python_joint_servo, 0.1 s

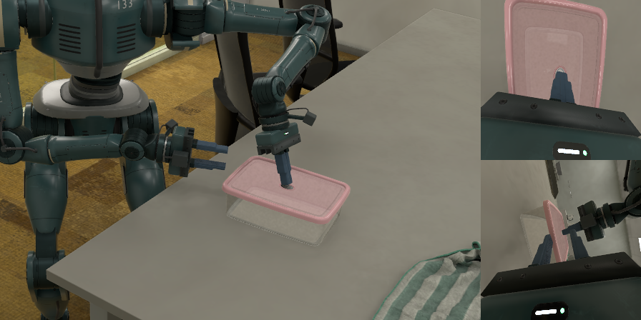R joints 17 -1 -68 95 -156 15 -97, 316 270 102, 30 95 -5, 4 4 100, 35. L joints 85 82 -100 122 -123 70 88, 421 397 98, 37 19 -91, 62 -78 9, 0. Torso joints 338. Camera 1788 -145 959, -83 26 -49, 25 96 9
right.servo_j([0.291, -0.017, -1.179, 1.660, -2.726, 0.267, -1.690])
right.gripper.move(0.035)
left.servo_j([1.486, 1.436, -1.752, 2.130, -2.149, 1.215, 1.529])
left.gripper.move(0.000)
torso.move(0.338)

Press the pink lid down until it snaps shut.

right.servo_j([0.263, -0.003, -1.145, 1.706, -2.695, 0.313, -1.710])
left.servo_j([1.516, 1.487, -1.721, 2.126, -2.095, 1.230, 1.442])
torso.move(0.337)
